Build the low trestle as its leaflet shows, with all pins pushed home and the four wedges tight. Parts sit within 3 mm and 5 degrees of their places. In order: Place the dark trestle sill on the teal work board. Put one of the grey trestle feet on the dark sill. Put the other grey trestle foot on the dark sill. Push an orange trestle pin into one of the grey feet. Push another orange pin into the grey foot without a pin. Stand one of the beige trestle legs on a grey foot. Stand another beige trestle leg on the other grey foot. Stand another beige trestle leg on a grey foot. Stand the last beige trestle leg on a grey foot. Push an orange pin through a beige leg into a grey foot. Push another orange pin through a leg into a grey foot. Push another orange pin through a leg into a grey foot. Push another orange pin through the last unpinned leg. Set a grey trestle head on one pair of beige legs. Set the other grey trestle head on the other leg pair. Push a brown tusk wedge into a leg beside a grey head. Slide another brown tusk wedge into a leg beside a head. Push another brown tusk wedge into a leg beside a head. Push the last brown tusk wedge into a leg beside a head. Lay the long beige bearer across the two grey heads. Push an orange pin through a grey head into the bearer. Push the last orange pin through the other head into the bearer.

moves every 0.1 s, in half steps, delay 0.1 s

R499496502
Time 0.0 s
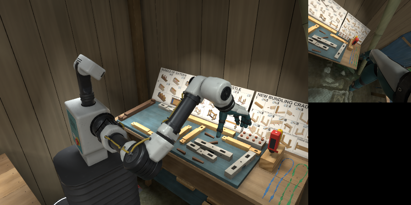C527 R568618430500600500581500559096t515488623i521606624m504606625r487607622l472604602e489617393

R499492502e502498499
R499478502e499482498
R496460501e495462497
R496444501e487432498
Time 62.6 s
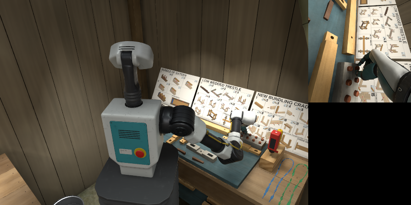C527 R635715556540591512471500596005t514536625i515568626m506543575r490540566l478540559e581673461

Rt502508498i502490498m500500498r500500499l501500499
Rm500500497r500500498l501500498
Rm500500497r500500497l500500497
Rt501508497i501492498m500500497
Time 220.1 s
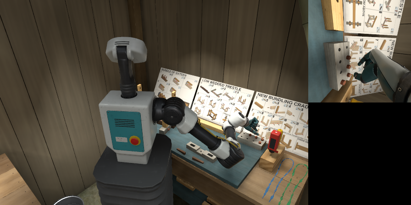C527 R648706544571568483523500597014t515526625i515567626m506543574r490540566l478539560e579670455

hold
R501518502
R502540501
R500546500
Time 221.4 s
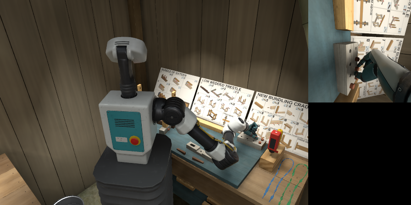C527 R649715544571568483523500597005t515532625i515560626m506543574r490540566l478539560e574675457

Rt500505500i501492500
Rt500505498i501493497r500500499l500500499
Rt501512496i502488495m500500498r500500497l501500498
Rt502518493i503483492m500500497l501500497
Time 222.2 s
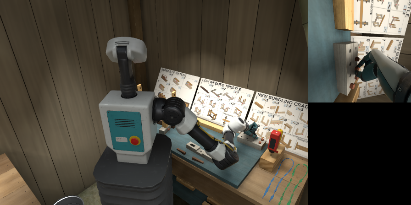C527 R649715544571568483523500597002t515534624i516557626m506543570r491540561l479539555e574675457

Rm500500497r500500497l500500498
hold
R496488501m500500497r500501498l500501498
R496480501
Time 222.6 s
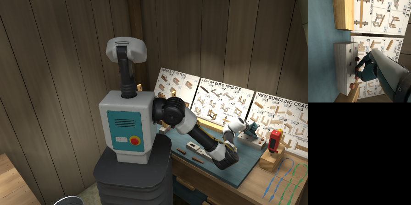C527 R649715544571568483523500597002t515534624i516557626m506544566r491540558l479539553e575675457

R496470501m500500497
R496462499t503518494m500501498r499501499l500501499
R498446499
R492432502501500502500
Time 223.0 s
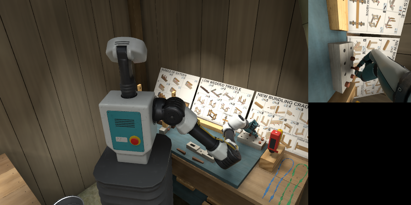C527 R648708544571568483523500597002t515534624i516557626m507545564r490541557l478541552e578672455

R463420522507502515500m500501499r500501499l500501499
R426422544514506531500
R398434563517508543500
R384450571519508549500
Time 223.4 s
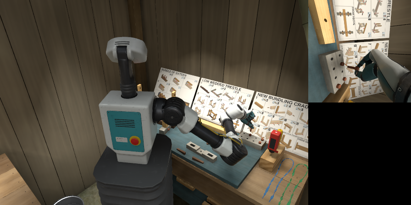C527 R636695551558580487526497596003t515534624i516557626m507546563r490542556l478542551e582667458

R379468575520508552500
R378480573522510552500
R378488573523510554500
R378492573523510554500
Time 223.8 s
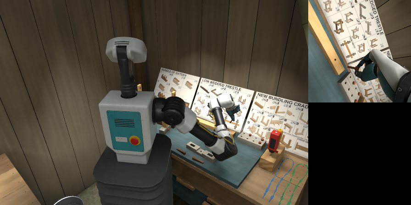C527 R611691566526597497534493594003t515534624i516557626m507546563r490542556l478542551e574675472

R378494573523510554500
R376496573523510554500
R377498571522508552500
R377504571522508552500
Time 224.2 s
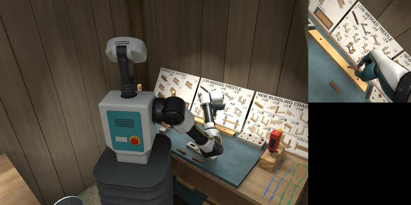C527 R586691581490599512542493590003t515534624i516557626m507546563r490542556l478542551e561682484

R381520568522510552500
R384540567522510550500
R391566561520508546500
R402586555519506540500
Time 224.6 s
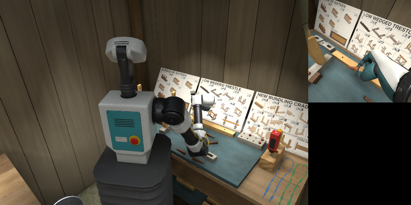C527 R562698595459587526549497587003t515534624i516557626m507546563r490542556l478542551e545688490

R412600548517506535500
R421600543514506531500
R440580531510506520500
R462556518505504511500
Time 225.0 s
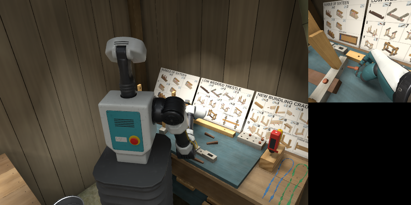C527 R546717604443574535553500585003t515534624i516557626m507546563r490542556l478542551e532692491

R480532508
R489518504
hold
R498500501
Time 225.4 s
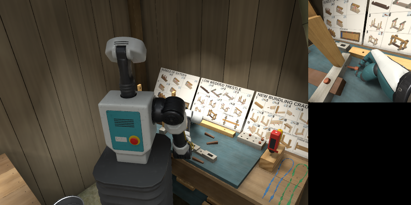C527 R543722606442573536554500584003t515534624i516557626m507546563r490542556l478542551e530692492

hold
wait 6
R499498496
hold
hold
